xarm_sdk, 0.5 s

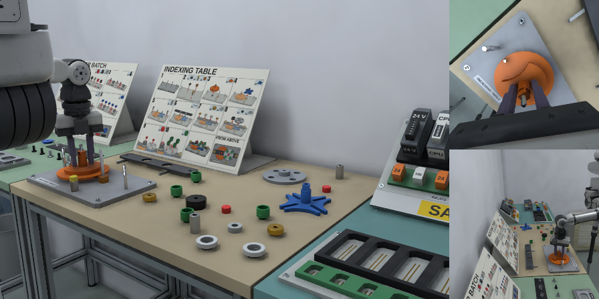R 586 380 53, 0 0 -100, 92 -38 0, 31. Base. Camera -24 -594 368, 75 61 -26, 63 -78 -2
arm.set_servo_cartesian([586.3, 380.0, 52.9, 179.8, 0.0, 67.6])
arm.set_gripper_position(240)
base.move(0.0, 0.0, 0.0)

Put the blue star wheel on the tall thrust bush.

arm.set_servo_cartesian([588.6, 373.4, 112.8, 179.8, -0.1, 68.1])
base.move(-0.1, 0.0, 0.0)
